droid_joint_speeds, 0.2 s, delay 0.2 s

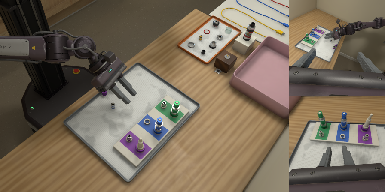R joints 32 38 -53 96 -12 -50 -113, 634 -135 80, 77 8 -64, 11 -99 0, 28. L joints 71 64 -59 90 -65 45 -124, 535 185 316, 7 -89 -45, -96 -18 21, 110. Torso joints 812. Camera 952 -529 790, -32 49 -81, 81 59 4

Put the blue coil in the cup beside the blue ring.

[-0.15, 0.22, -0.10, 0.13, 0.22, 0.13, -0.04, 0.75, 0.01, -0.01, -0.01, -0.02, -0.01, 0.00, -0.01, 0.00, 0.000]
